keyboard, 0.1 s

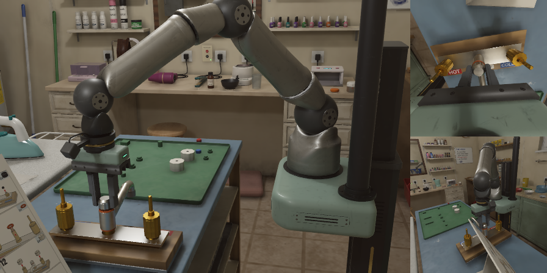R -223 415 828, 0 100 0, -95 0 30, 30. Base. Camera 538, -1 32 95, 100 3 0

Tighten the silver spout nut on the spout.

> e11 x9
